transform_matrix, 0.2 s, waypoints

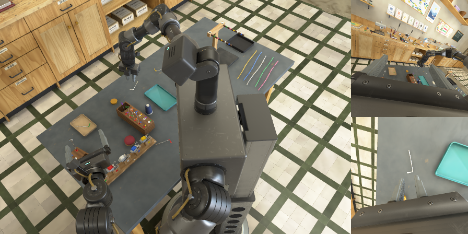R 392 -656 93, 8 -9 -99, -95 30 -11, 26. L 445 15 490, 35 -94 -7, -92 -35 17, 110. Base. Camera 133 531 1292, 1 -60 -80, -100 4 -4
right matrix: -0.309 -0.948 0.083 0.392 -0.949 0.301 -0.092 -0.656 0.062 -0.107 -0.992 0.093; gripper: 0.026
left matrix: 0.186 -0.919 0.347 0.445 -0.004 -0.354 -0.935 0.015 0.983 0.172 -0.070 0.490; gripper: 0.110
base: 0.000 0.000 0.000

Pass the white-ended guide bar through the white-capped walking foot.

right matrix: -0.337 -0.942 0.013 0.389 -0.942 0.336 -0.014 -0.662 0.008 -0.017 -1.000 0.066
left matrix: 0.187 -0.919 0.347 0.447 -0.004 -0.354 -0.935 0.015 0.982 0.173 -0.070 0.489
